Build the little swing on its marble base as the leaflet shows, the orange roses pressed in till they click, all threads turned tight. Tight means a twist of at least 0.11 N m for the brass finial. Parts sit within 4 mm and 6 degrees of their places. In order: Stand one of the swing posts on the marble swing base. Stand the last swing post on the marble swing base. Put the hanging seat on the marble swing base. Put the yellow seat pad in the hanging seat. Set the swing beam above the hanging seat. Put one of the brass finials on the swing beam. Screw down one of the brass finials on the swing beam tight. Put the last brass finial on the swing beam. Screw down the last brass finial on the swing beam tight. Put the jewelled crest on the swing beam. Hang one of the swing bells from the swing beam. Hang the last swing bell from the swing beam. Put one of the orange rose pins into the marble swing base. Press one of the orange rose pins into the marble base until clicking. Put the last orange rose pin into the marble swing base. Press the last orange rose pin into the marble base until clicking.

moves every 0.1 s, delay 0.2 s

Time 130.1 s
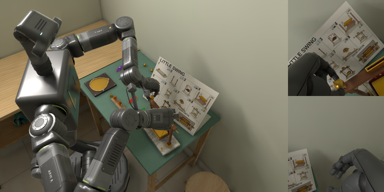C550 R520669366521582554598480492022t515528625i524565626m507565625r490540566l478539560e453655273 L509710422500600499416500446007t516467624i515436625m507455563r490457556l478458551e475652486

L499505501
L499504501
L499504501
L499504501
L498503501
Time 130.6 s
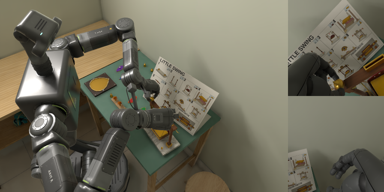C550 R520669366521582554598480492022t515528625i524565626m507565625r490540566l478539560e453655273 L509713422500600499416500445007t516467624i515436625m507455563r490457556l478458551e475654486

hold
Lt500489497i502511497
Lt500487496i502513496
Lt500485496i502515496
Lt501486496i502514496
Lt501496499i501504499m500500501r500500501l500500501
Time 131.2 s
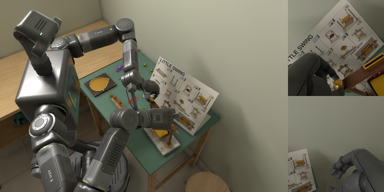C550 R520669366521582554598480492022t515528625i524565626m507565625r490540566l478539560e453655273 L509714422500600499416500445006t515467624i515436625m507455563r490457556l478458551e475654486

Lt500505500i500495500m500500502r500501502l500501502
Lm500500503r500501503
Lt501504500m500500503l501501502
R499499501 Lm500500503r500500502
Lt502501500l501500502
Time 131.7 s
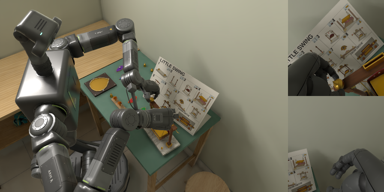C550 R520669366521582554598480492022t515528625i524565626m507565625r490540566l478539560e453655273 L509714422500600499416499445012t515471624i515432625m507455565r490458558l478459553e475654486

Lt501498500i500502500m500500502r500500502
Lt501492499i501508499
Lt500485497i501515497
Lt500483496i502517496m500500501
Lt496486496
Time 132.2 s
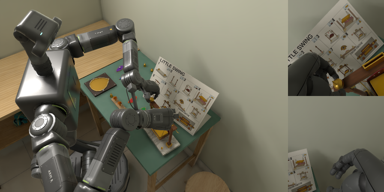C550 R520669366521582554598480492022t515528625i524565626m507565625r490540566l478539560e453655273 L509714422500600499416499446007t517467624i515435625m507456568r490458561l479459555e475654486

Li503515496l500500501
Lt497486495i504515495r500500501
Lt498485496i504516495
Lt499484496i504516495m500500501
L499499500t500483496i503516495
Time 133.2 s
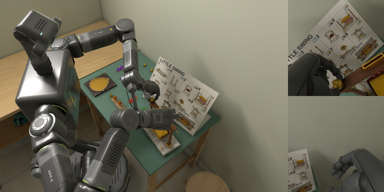C550 R520669366521582554598480492022t515528625i524565626m507565625r490540566l478539560e453655273 L509714422500600499416500445000t504462624i526440625m507456570r490458562l478459556e475654486

Lt497504500
Lt502506500i499495500
Lt510507500i492493500
Lt514507500i486494500
Lt513503500i488497500
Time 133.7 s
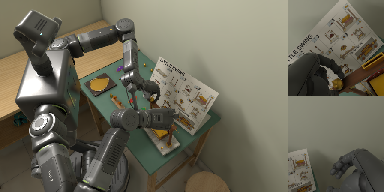C550 R520669366521582554598480492022t515528625i524565626m507565625r490540566l478539560e453655273 L509714422500600499416499446009t506469625i524434625m507456570r490458562l478459556e475654486

Lt508497499i494504499
Lt504489497i500512497
Lt501484496i502517496
Lt497485496i502516496
L499499501
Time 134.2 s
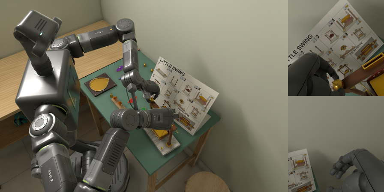C550 R520669366521582554598480492022t515528625i524565626m507565625r490540566l478539560e453655273 L509714422500600499416499446006t516467624i516436625m507456570r490458562l478459556e475654486

Lt497485495i503515495
Lt498484495i504515495
Li505516495
Lt500483496
Lt501482496i503516495
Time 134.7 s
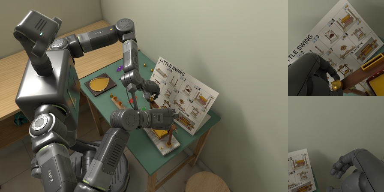C550 R520669366521582554598480492022t515528625i524565626m507565625r490540566l478539560e453655273 L509714422500600499416500445005t510466624i519437625m507456570r490458562l478459556e475654486

Lt502482497i501516495
Lt503483497
Lt497499500i502501500
Lt496502500i504498500
Lt496504500i504497500
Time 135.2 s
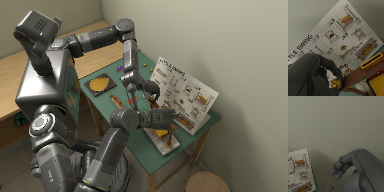C550 R520669366521582554598480492022t515528625i524565626m507565625r490540566l478539560e453655273 L509714422500600499416500445000t504461624i526441625m507456570r490458562l478459556e475654486

Lt499505500i501496500
Lt506508500i494493500
Lt513508500i488493500
Lt515506500i487495500
Lt510500500i491501500
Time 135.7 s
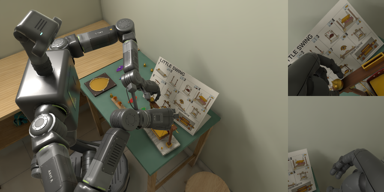C550 R520669366521582554598480492022t515528625i524565626m507565625r490540566l478539560e453655273 L509714422500600499416499445009t507469624i524433625m507456570r490458562l478459556e475654486

Lt505492499i497508499
Lt501484497i501515497
Lt500484496i502516496
Lt497486496
Li503515496
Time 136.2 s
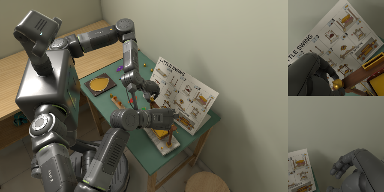C550 R520669366521582554598480492022t515528625i524565626m507565625r490540566l478539560e453655273 L509714422500600499416499445006t516466624i515436625m507456570r490458562l478459556e475654486

Lt497485495i504515495
Lt498484495i505516495
Lt498483496i504516495
Li503516495
Lt501483497i501517495
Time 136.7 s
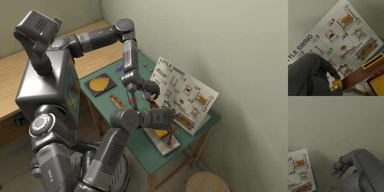C550 R520669366521582554598480492022t515528625i524565626m507565625r490540566l478539560e453655273 L509714422500600499416500445004t510465624i520437625m507456570r490458562l478459556e475654486

Lt503483497i500516495
Li499516495
Lt497500500i504501500
Lt496503500i505498500
Lt497504500i502496500
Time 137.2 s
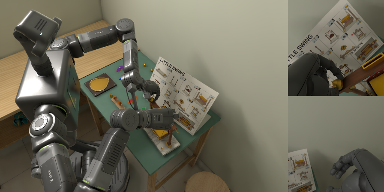C550 R520669366521582554598480492022t515528625i524565626m507565625r490540566l478539560e453655273 L509714422500600499416500445000t502462624i528440625m507456570r490458562l478459556e475654486

Lt503506500i497494500
Lt510508500i490493500
Lt515507500i486494500
Lt512503500i489498500
Lt507495499i495505499
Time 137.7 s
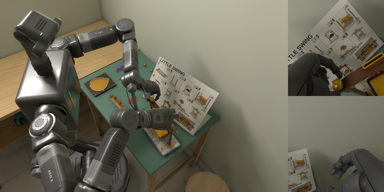C550 R520669366521582554598480492022t515528625i524565626m507565625r490540566l478539560e453655273 L509714422500600499416499446012t512471624i518432625m507456570r490458562l478459556e475654486

Lt502487497i500513497
Lt501483496i502517496
Lt497486496i502516496
Lt497486496i503516496
Li504516495
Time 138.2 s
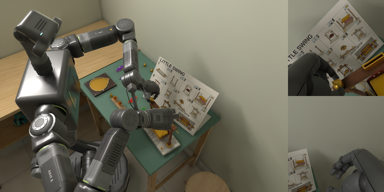C550 R520669366521582554598480492022t515528625i524565626m507565625r490540566l478539560e453655273 L509714422500600499416499445006t516467624i515435625m507456570r490458562l478459556e475654486

Lt498485496
Lt499484496i504516495
Lt500482496i503516495
Li503516495
Lt503482496i501516495
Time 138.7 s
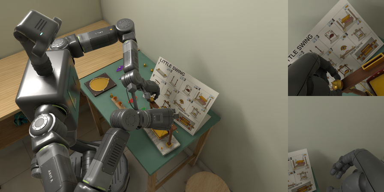C550 R520669366521582554598480492022t515528625i524565626m507565625r490540566l478539560e453655273 L509714422500600499416500445003t508465624i521438625m507456570r490458562l478459556e475654486

hold
Lt498499500i503502500
Lt496502501i504499500
Lt496503501i504498500
Lt500505500i499495500
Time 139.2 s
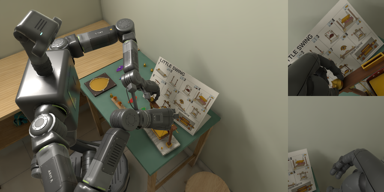C550 R520669366521582554598480492022t515528625i524565626m507565625r490540566l478539560e453655273 L509714422500600499416500445001t501463625i529440625m507456570r490458562l478459556e475654486

Lt508507500i493493500
Lt514507499i487493499
Lt515506500i488496500
Lt509499499i493502499
Lt504490498i498510499
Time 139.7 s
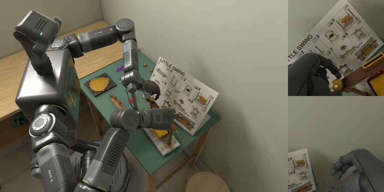C550 R520669366521582554598480492022t515528625i524565626m507565625r490540566l478539560e453655273 L509714422500600499416499446012t513471624i518432625m507456570r490458562l478459556e475654486

Lt501484496i502516497
Lt497485496i502516496
Lt497486496
Li503515495
Lt498485496i504516495
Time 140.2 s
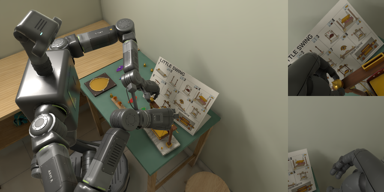C550 R520669366521582554598480492022t515528625i524565626m507565625r490540566l478539560e453655273 L509714422500600499416500445006t514467624i515436625m507456570r490458562l478459556e475654486

Lt498484496i504516495
Lt499483496i504516495
Lt501482496
Lt502482496i502516495
Li499516495
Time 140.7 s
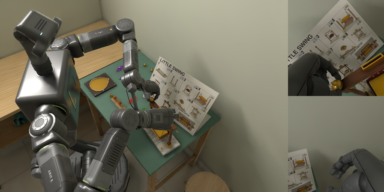C550 R520669366521582554598480492022t515528625i524565626m507565625r490540566l478539560e453655273 L509714422500600499416500445002t507464624i523438625m507456570r490458562l478459556e475654486

Lt497498500i503503500
Lt496502500i503499500
Lt495503501i504497500
Lt498504500i501496500
Lt505506500i496494500
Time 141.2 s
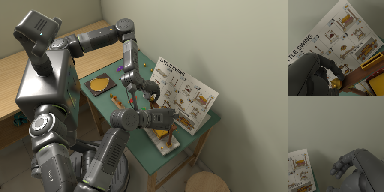C550 R520669366521582554598480492022t515528625i524565626m507565625r490540566l478539560e453655273 L509714422500600499416500445002t500464625i529439625m507456570r490458562l478459556e475654486

Lt512507500i489493500
Lt515507500i486494500
Lt511502500i490499500
Lt506494498i496507499
Lt502486497i501515497
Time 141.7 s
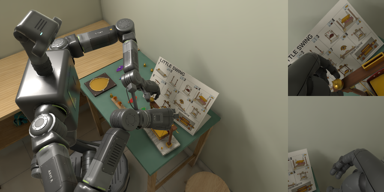C550 R520669366521582554598480492022t515528625i524565626m507565625r490540566l478539560e453655273 L509714422500600499416499445013t515471625i516431625m507456570r490458562l478459556e475654486

Lt501483496i503517496
Lt497486496
Lt497486496
Lt497486495i503515495
Lt498485496i503516495
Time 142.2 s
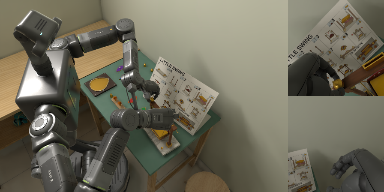C550 R520669366521582554598480492022t515528625i524565626m507565625r490540566l478539560e453655273 L509714422500600499416500445006t514466624i516436625m507456570r490458562l478459556e475654486

Lt499484496i504516495
Lt499483496
Lt501482496i503516495
Li501517495
Lt504483497
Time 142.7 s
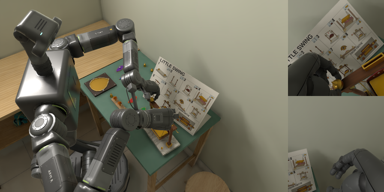C550 R520669366521582554598480492022t515528625i524565626m507565625r490540566l478539560e453655273 L509714422500600499416500445001t506463624i524438625m507456570r490458562l478459556e475654486

Lt497500500i503502499
Lt495503500i504498499
Lt497504500
Lt502506500i498495500
Lt509507500i491493500
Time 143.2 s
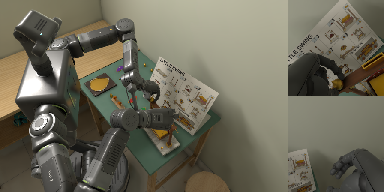C550 R520669366521582554598480492022t515528625i524565626m507565625r490540566l478539560e453655273 L509714422500600499416500445002t500464624i530438624m507456570r490458562l478459556e475654486

Lt514507500i486493500
Lt513503500i488497500
Lt508497499i494504500
Lt504489497i500512498
Lt501484496i502517496
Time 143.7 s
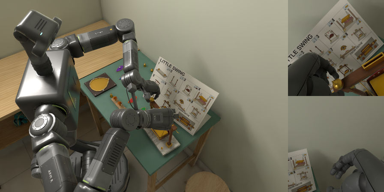C550 R520669366521582554598480492022t515528625i524565626m507565625r490540566l478539560e453655273 L509714422500600499416499445011t516470624i515432625m507456570r490458562l478459556e475654486

Lt498485496i503516496
Lt497486497
Lt497486496
Lt498485496i503515495
Lt499484496i503516495
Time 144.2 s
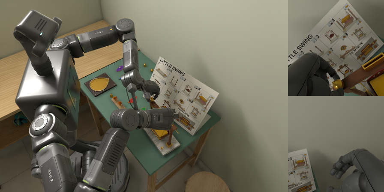C550 R520669366521582554598480492022t515528625i524565626m507565625r490540566l478539560e453655273 L509714422500600499416500445006t512467624i517436625m507456570r490458562l478459556e475654486

Lt500483496i504516495
Lt501482496i503516495
Li502516495
Lt504483497
Lt498499501i503502500
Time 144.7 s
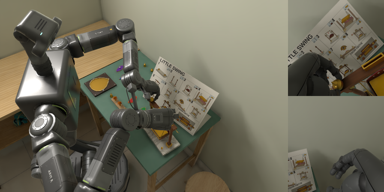C550 R520669366521582554598480492022t515528625i524565626m507565625r490540566l478539560e453655273 L509714422500600499416500445000t505463624i524439625m507456570r490458562l478459556e475654486

Lt497502501i504499500
Lt497503500i504498500
Lt500505500i501496500
Lt506507500i494493500
Lt513508500i488493500
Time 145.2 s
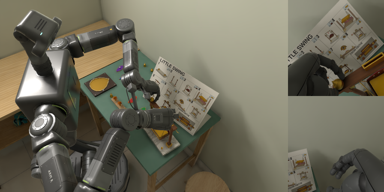C550 R520669366521582554598480492022t515528625i524565626m507565625r490540566l478539560e453655273 L509714422500600499416499446004t501465624i529437625m507456570r490458562l478459556e475654486

Lt514506500i486495500
Lt510500499i491501499
Lt505492498i497509498
Lt502485497i502515497
Lt501484496i503516496
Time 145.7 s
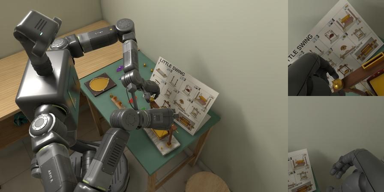C550 R520669366521582554598480492022t515528625i524565626m507565625r490540566l478539560e453655273 L509714422500600499416499445009t516469624i515434624m507456570r490458562l478459556e475654486

Lt497485496
Li502515496
Lt497485495i503515495
Lt498484495i504516495
Lt499483496i504516495
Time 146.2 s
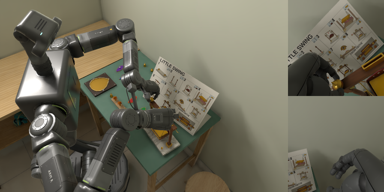C550 R520669366521582554598480492022t515528625i524565626m507565625r490540566l478539560e453655273 L509714422500600499416500445006t512467624i518436625m507456570r490458562l478459556e475654486

Lt500482496i503516495
Lt501482496i501516495
Lt503483496i500516495
Lt504484497i498516495
Lt496501500i503500500
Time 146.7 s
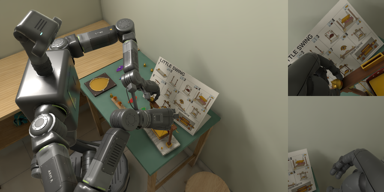C550 R520669366521582554598480492022t515528625i524565626m507565625r490540566l478539560e453655273 L509714422500600499416500445000t505462624i525440625m507456570r490458562l478459556e475654486

Lt495504500i504497500
Lt497505500i502495500
Lt503507500i497493500
Lt510508500i490492500
Lt515507500i486494500
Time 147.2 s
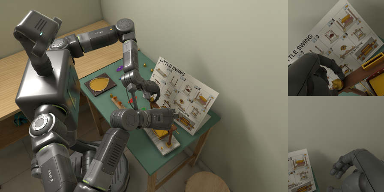C550 R520669366521582554598480492022t515528625i524565626m507565625r490540566l478539560e453655273 L509714422500600499416500446004t501465624i528437625m507456570r490458562l478459556e475654486

Lt513503500i490498500
Lt507495499i495506499
Lt503487498i501513498
Lt501483496i502517496
Lt497486496i502515496
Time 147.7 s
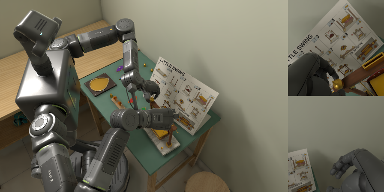C550 R520669366521582554598480492022t515528625i524565626m507565625r490540566l478539560e453655273 L509714422500600499416499445007t517468624i515435624m507456570r490458562l478459556e475654486

Lt497486496i502515496
Lt497486496i503515496
Lt498485496i504515495
Lt498484496i504516495
Lt499483496i504516495
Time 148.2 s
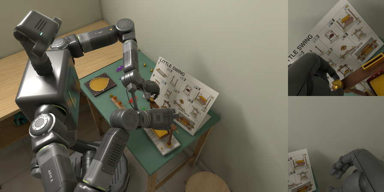C550 R520669366521582554598480492022t515528625i524565626m507565625r490540566l478539560e453655273 L509714422500600499416500445006t512467624i517436625m507456570r490458562l478459556e475654486

Lt500482496i503516495
Lt502482496i501516495
Li499516495
Lt498499500i503502500
Lt496502501i505499500
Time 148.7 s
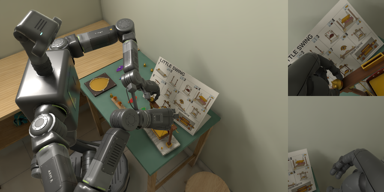C550 R520669366521582554598480492022t515528625i524565626m507565625r490540566l478539560e453655273 L509714422500600499416500445000t503461624i525440625m507456570r490458562l478459556e475654486

Lt497503501i505498500
Lt501505500i500495500
Lt508507500i493493500
Lt514507500i487493500
Lt514505500i487496500
